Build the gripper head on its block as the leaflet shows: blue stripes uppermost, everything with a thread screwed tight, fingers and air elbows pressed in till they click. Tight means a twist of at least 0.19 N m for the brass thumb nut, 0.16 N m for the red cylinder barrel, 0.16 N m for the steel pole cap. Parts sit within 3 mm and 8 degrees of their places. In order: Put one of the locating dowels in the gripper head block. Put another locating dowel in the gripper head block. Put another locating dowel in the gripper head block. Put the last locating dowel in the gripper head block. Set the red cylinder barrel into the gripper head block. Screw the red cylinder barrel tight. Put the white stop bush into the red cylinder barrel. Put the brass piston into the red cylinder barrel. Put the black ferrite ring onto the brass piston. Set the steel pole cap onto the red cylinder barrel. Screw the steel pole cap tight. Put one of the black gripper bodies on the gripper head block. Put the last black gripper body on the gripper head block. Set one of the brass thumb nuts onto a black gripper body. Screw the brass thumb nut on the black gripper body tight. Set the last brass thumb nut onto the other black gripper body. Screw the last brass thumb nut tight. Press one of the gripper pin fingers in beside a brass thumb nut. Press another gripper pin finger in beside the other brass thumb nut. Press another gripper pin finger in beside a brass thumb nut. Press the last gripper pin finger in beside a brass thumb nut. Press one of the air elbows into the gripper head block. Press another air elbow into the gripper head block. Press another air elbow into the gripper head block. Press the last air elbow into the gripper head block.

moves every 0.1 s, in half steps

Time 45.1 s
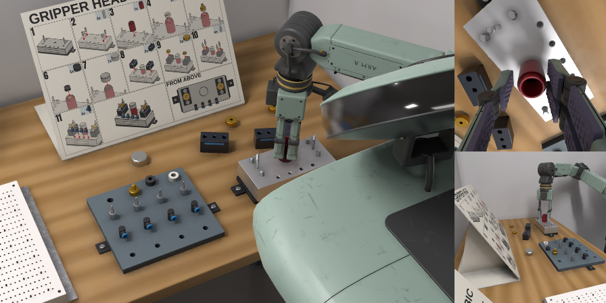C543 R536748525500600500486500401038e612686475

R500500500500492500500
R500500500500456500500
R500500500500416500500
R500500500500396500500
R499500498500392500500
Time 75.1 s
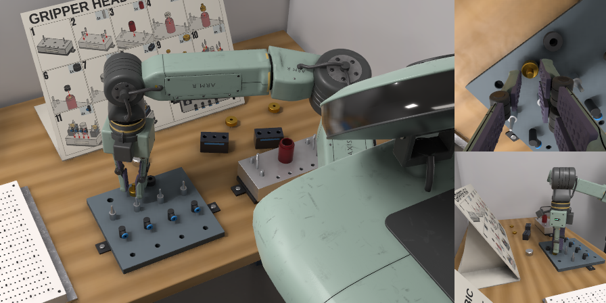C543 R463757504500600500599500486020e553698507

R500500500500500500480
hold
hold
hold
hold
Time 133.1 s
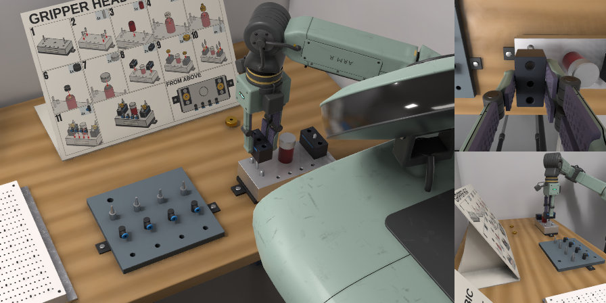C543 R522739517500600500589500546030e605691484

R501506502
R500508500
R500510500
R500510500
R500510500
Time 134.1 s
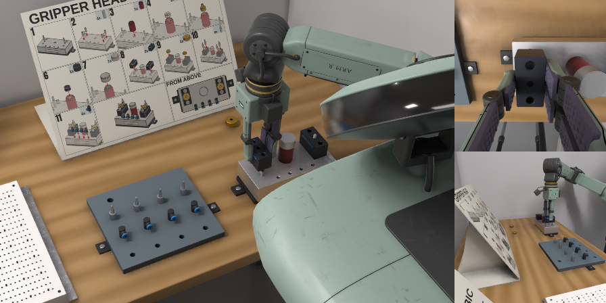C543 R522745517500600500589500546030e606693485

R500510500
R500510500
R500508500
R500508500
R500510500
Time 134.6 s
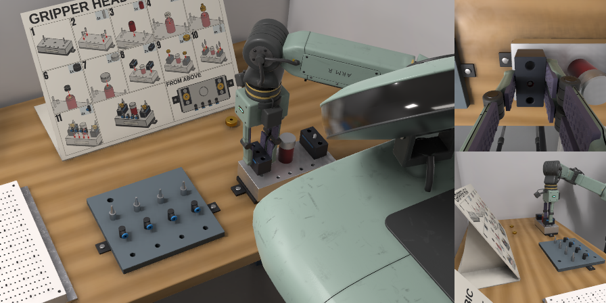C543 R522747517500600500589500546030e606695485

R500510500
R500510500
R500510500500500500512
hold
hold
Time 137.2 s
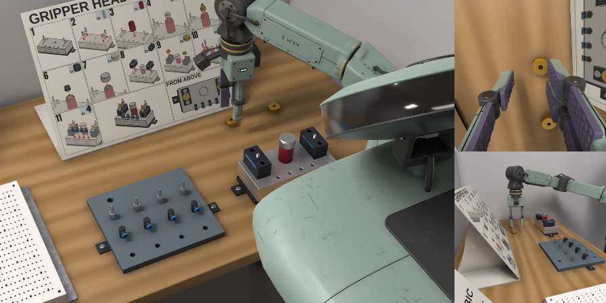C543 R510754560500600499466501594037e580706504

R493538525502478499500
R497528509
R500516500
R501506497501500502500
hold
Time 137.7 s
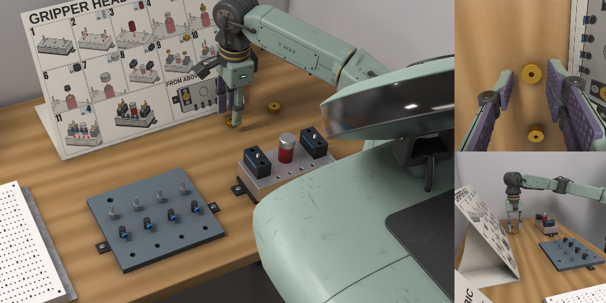C543 R510759562500600500460500592037e579709505

R500500500
R498502501
R501512502
R501520502
R501522502
R500516500
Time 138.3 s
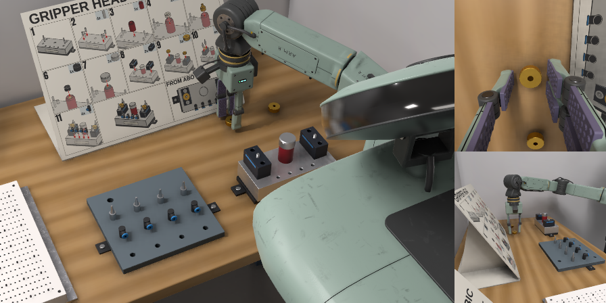C543 R510763562500600500460500592037e579711505

R500510500
hold
R500500500
R500500500500500500463
hold
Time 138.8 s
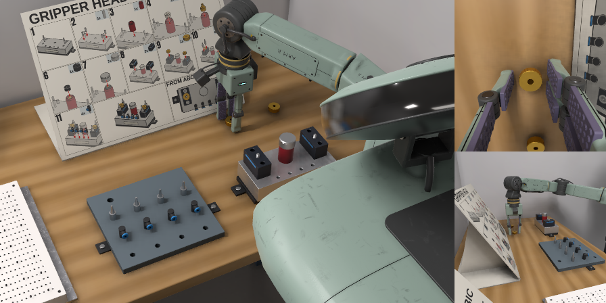C543 R510764562500600500460500592036e579711505

hold
hold
hold
hold
hold
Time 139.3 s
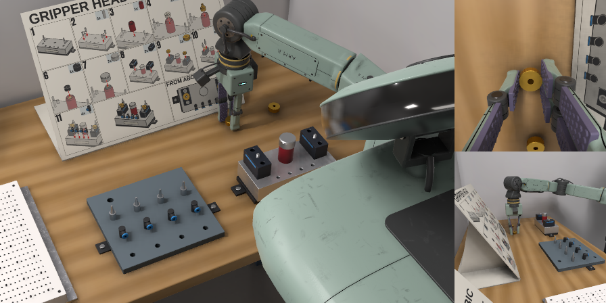C543 R510764562500600500460500592023e579711505

hold
R500478500
R503458495500498500500
R506446473500484500500
R512446450500468500500
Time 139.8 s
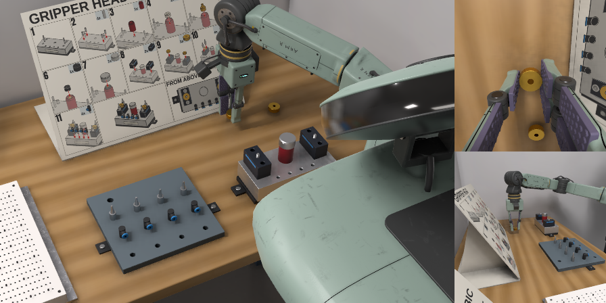C543 R510757560499600500456500590023e580708504

R518452436500454500500
R520462429499446498500
R519466427497440499500e543472472
R519468427497436499500e542466468
R519468427497434499500e539478471
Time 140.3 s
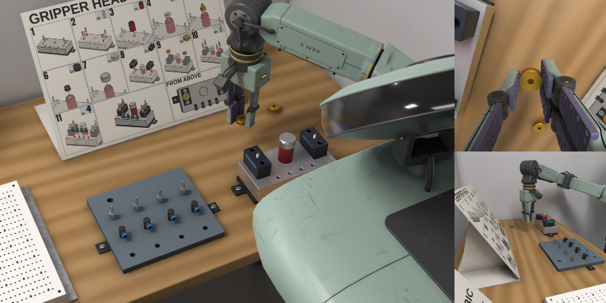C543 R515746541500600501418499557023e593701497

R518468425497436499500e540490473
R520468424498438501500e538476467
R520472424498442501500e537470463
R518482429497450499500e532482469
R514496439497462499500
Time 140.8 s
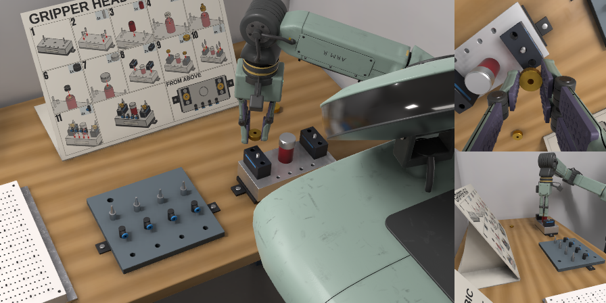C543 R521739522500600501400500506023e603696488

R509512462497478499500
R504520486498492501500
R500516500
hold
hold
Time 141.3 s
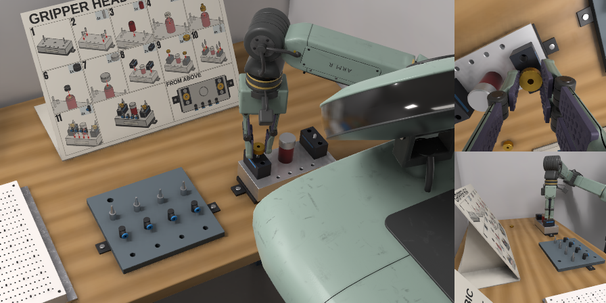C543 R522742517500600500400500496023e605698487

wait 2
R502502499
R502504499
R500506500
R500508500
R499508498
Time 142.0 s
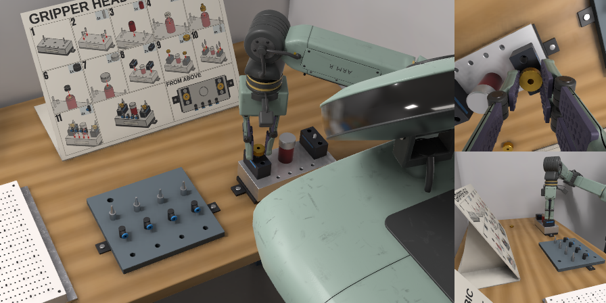C543 R522743517500600500400500496023e606699487

R500506500
hold
hold
R499502498500544500500
R499502498500588500500
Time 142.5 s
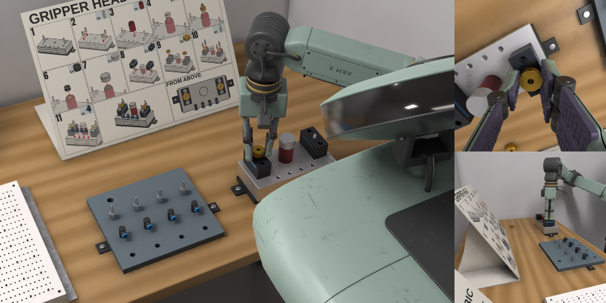C543 R522744517500600500400500509023e606698487

R499502498500602500500
R499502498498604501500
R499502498498606501500e498472488
R499502498500606500500e500486494
R499502498500604500500e500500500
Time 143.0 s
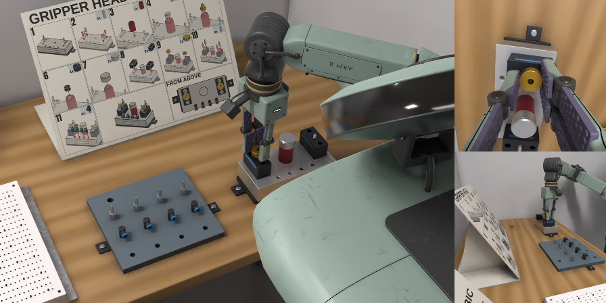C543 R522744517500600500450500587023e605690483

R499502498500606500500e500500500
R497502499500604500500e501504502
R497502499498604501500e501504502
R497502499500604500500e503504501
R498502501500604500500e499502503
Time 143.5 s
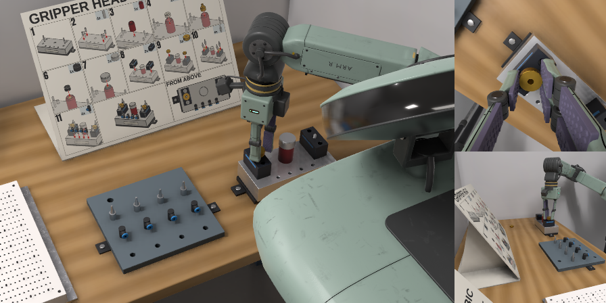C543 R522744517500600500544500590023e605690484

R498502501498606501500e501508504
R498502501501606502500e500502500
R498502501501606502500e501506502
R498502501500604500500e499502503
R498502501498606501500e499490496
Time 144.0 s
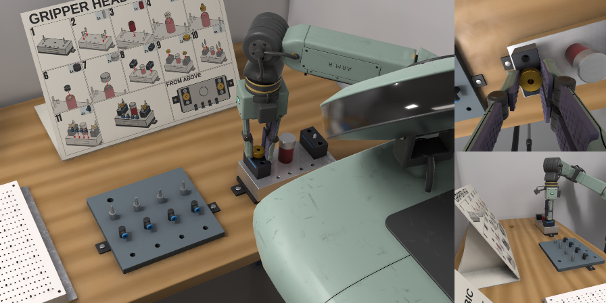C543 R522744517501600500599499511023e605690484

R500502500501604502500e501498497
R500502500500604500500e502500499
R500502500500604500500e501506502
R500502500500606500500e502502499
R500502500500606500500e503506501
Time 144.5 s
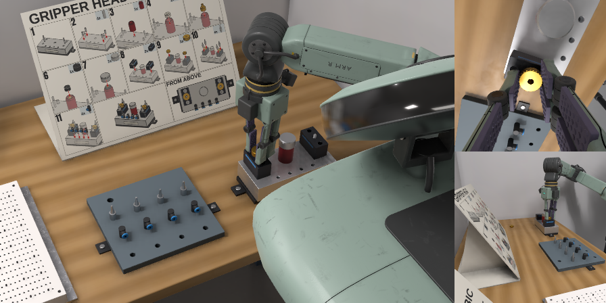C543 R522744517500600500565500424023e605690484

R500502500501604502500
R500502500501598502500
R500502500500560500500e499480490
hold
R500502500500504500500
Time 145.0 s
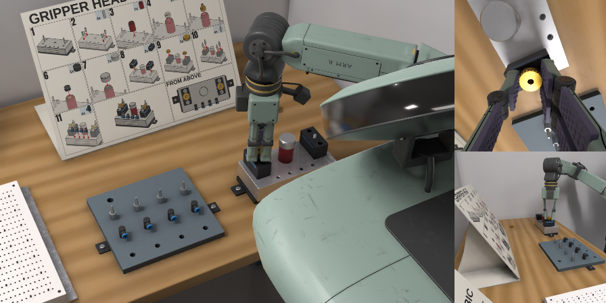C543 R522744517500600500505500400023e605686482

hold
hold
R500502500500498500510
hold
hold
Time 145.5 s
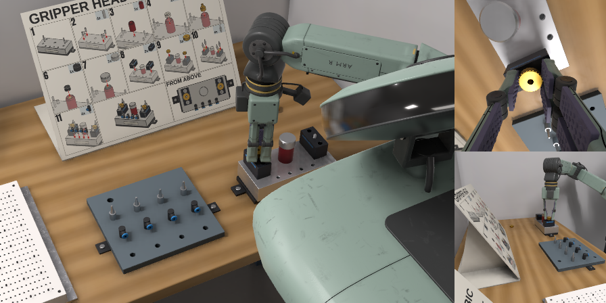C543 R522744517500600500505500400027e605686482

hold
R500500500500492500500
R500500500500456500500
R500500500500416500500
R498500501500394500500
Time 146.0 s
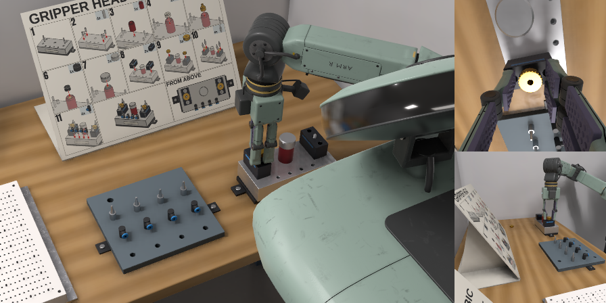C543 R522744517500600500536500407033e606690483

R498500501500392500500e500544521
R499500498500392500500
R500500500500394500500
R499500498502394499500e496514508
R500500500502392499500e499506503
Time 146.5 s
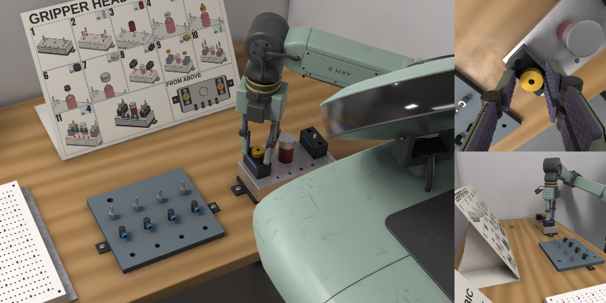C543 R521744517499600500596500472033e605699487

R502500499500394500500e498500501
R500500500500392500500e500500500
R502500499500394500500e501506502
R501500497500392500500e501496497
R500500500500394500500e499494498
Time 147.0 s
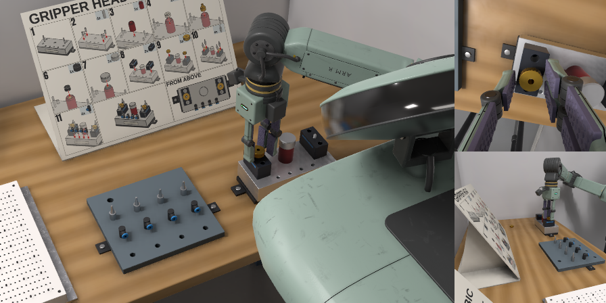C543 R522744516500600500569500572033e606700487

R500500500500392500500e503490495
R500500500500390500500
R502498499500392500500e502500499
R500500500500392500500e500500500
R500500500500392500500e501496497
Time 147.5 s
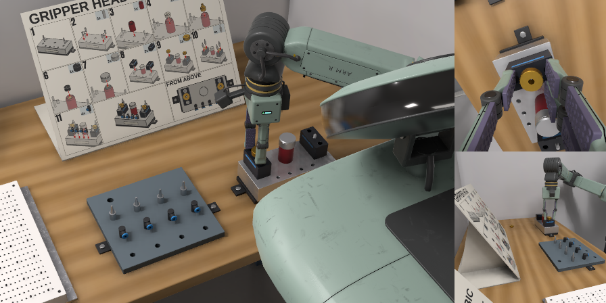C543 R522744516500600500476500597033e606699487

R501500502500392500500e500502500
R503500501500394500500e501506502
R500500500500392500500e502500499
R500500500500392500500e500498500
R500500500500394500500e501494497
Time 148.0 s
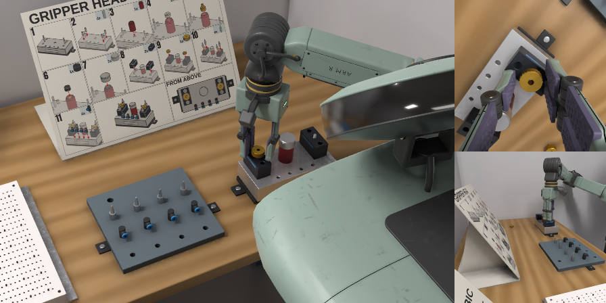C543 R522744517500600500405500531033e606699487

R501500502500392500500e501504502
R501500502500394500500e501496497
R498500501500392500500e500500500
R500498500502392499500
R500500500500398500500
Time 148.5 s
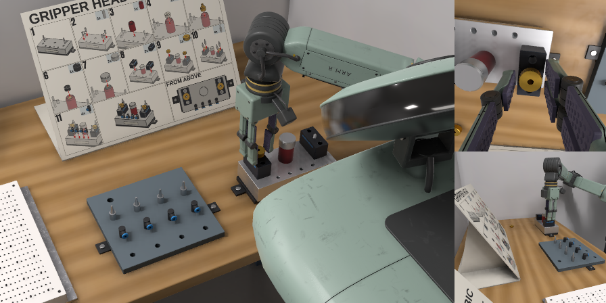C543 R522744517500600500423500436033e605701488

R500502500500436500500
R498500501500478500500
hold
R500500500500500500467
hold
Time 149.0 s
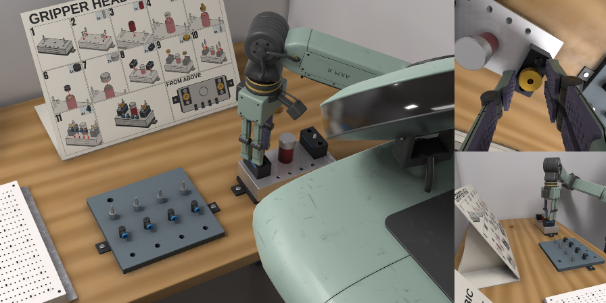C543 R522744517500600500444500417033e605704489

hold
hold
hold
hold
R500500500500508500500
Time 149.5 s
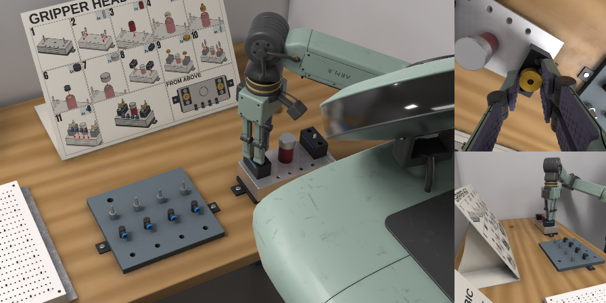C543 R522744517500600500444500417023e605704489

R500500500500546500500
R500500500500586500500
R500500500500606500500
R500500500500608500500e502452480
R500500500500610500500
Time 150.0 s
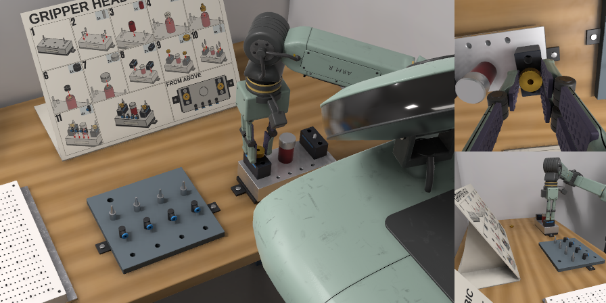C543 R522744517500600500403500476023e606696486

R500500500500608500500
R500500500500610500500e499478490
R500500500500610500500e501490496
R500500500500610500500e500500500
R499500498500608500500e499496498
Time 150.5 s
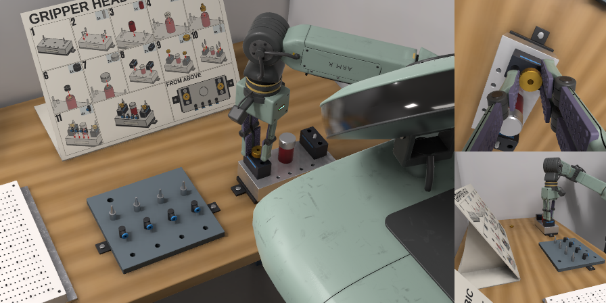C543 R522744517500600500429500570023e605690484

R499500498500608500500e500502500
R499500498500608500500e500500500
R499500498500610500500e501502502
R499500498500608500500e500498500
R499500498500610500500e500500500
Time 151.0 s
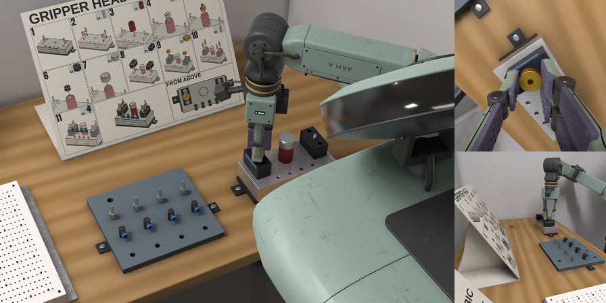C543 R522744517500600500521500598023e605690484

R500500500500610500500e499498498
R500500500500608500500e500500500
R500500500500610500500e500500500
R498500501500608500500e501502502
R498500501500610500500e500498500
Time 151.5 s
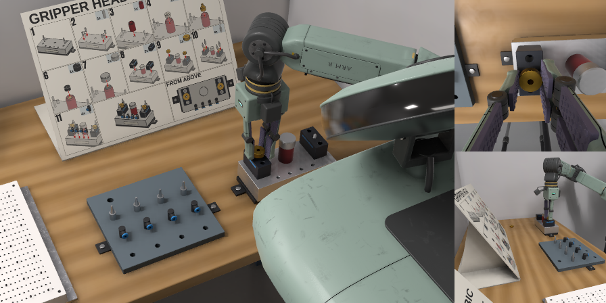C543 R522744517500600500594500533023e605690484

R500500500500610500500e502502499
R500500500501610502500e501500497
R500500500500610500500e502500499
R500500500500608500500e500498500
R500500500500610500500e501504502
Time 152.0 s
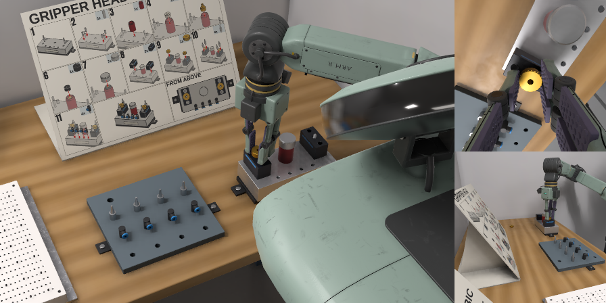C543 R522744517500600500577500436023e605690484

R500500500500608500500e500500500
R500500500500608500500
R500500500500602500500
R500500500500566500500
hold
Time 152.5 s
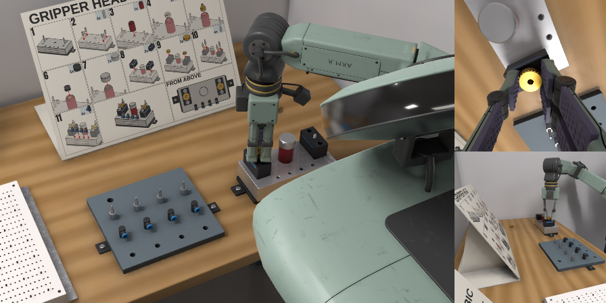C543 R522744517500600500500500400023e605684481

hold
hold
R500500500500500500510
hold
hold
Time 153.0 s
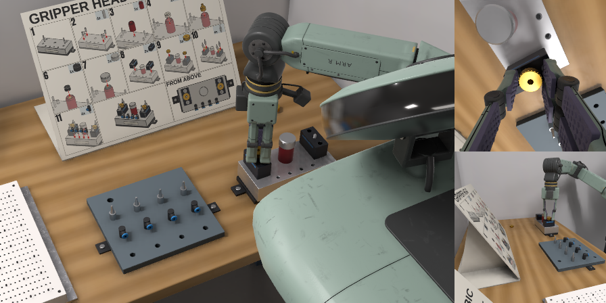C543 R522744517500600500498500400031e605684481

hold
hold
hold
R500500500500476500500
R498500501500432500500e505536517
R498500501500402500500
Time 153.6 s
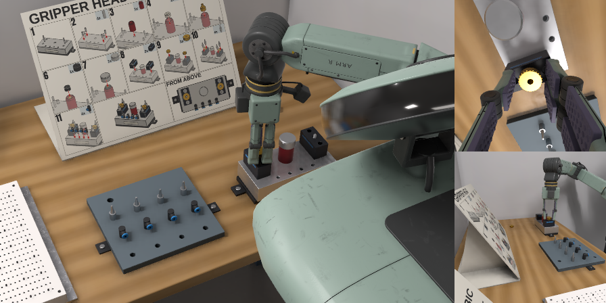C543 R522744517500600500521500402033e605688483

R500502500500392500500
R500502500500392500500
R499500498500390500500
R500500500500392500500
R499500498500390500500e500522508
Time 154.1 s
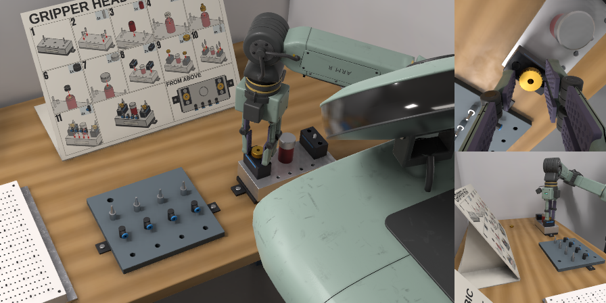C543 R522744517500600500594500466033e605699487

R500500500500392500500e497510505
R500500500502394499500e501490496
R500500500500392500500e501496497
R501500497500392500500e500502500
R500500500500392500500e502500499
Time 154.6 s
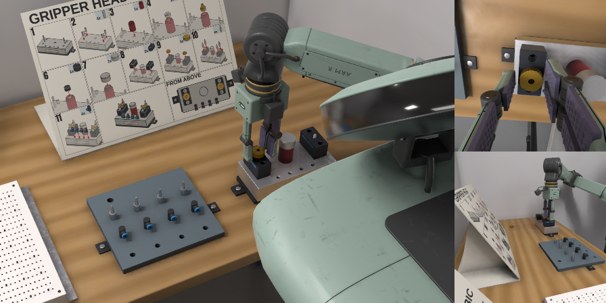C543 R522744516500600500578500562033e605699487

R502500499500392500500
R502500499500390500500e501496497
R500502500500392500500e501496497
R500500500500394500500e501490496
R500500500500392500500
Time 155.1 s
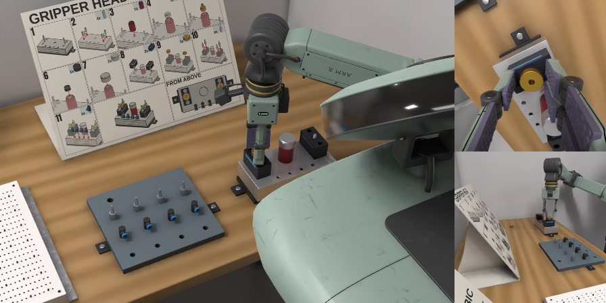C543 R522744516500600500489500599033e606699487

R503500501500392500500e501496497
R500500500500390500500e502500499
R500498500500390500500e501504502
R500500500500392500500e500500500
R501502502500392500500e501506502
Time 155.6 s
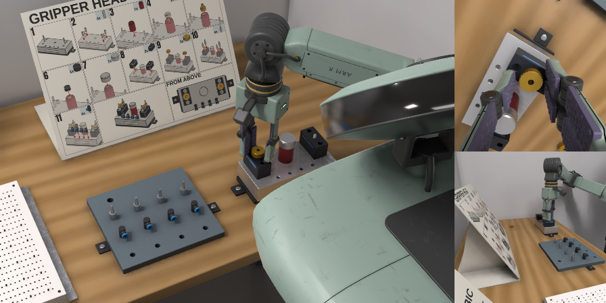C543 R522744517500600500410500543033e606700487

R501500502500390500500e499494498
R500500500500392500500e500500500
R500500500500390500500e503490495
R498500501500392500500
R501500502502394499500
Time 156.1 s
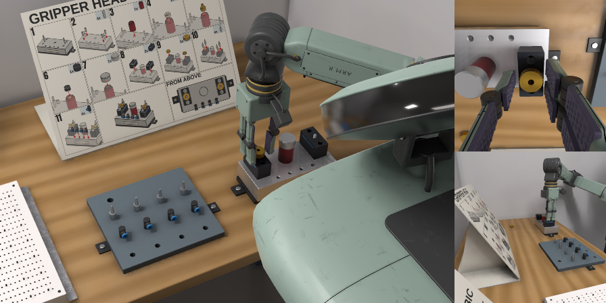C543 R522744517500600500416500446033e606700488

R500500500500414500500e500524508
R500500500500458500500
hold
hold
R500500500500500500467
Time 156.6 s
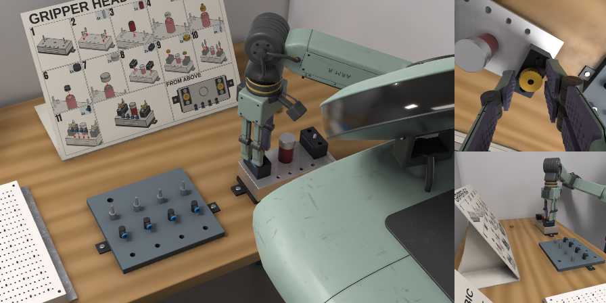C543 R522744517500600500442500418033e605703489

R500500500
hold
hold
hold
hold
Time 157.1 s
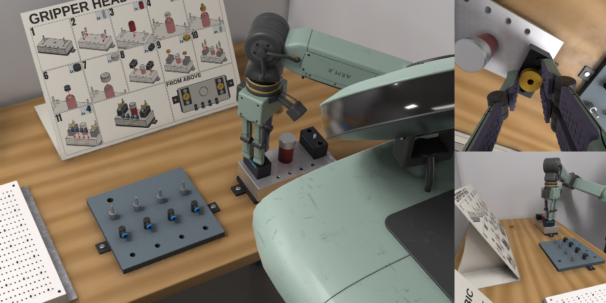C543 R522744517500600500443500418023e605703489

R500500500500524500500
R500500500500568500500
R500500500500598500500
R500500500500608500500
R500500500500608500500
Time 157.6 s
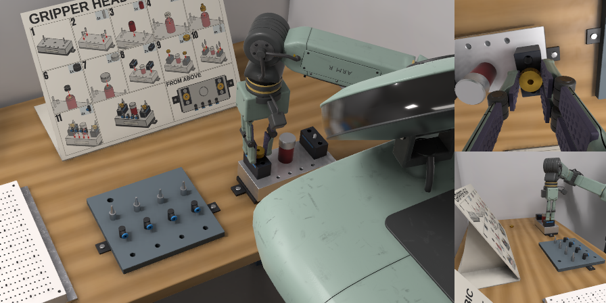C543 R522744517500600500402500478023e606697486

R500500500500610500500
R500500500500608500500
R500500500500612500500e500482492
R500500500500608500500e500500500
R500500500500610500500e501506502
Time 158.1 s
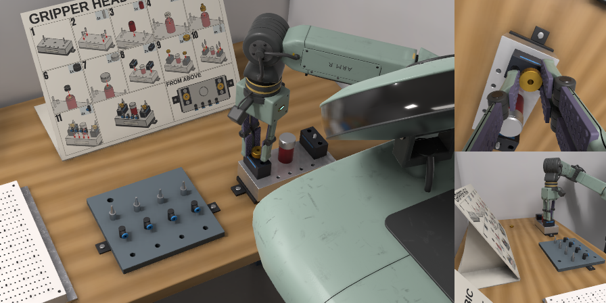C543 R522744517500600500430500571023e605690484

R499500498500610500500e500500500
R499500498500610500500e502500499
R499500498500610500500e500500500
R500500500500610500500e501504502
R500500500500610500500e500500500
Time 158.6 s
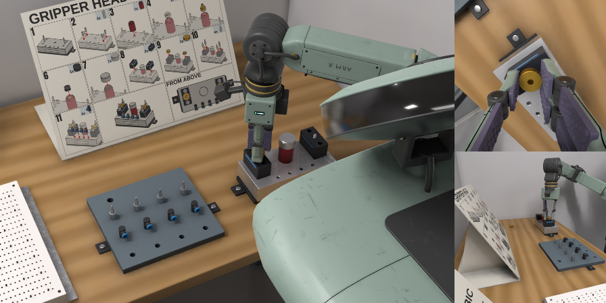C543 R522744517500600500524500597023e605691484

R500500500500610500500e500500500
R500500500500610500500e500500500
R500500500500610500500e500500500
R500500500500608500500e500498500
R498500501500608500500e500498500
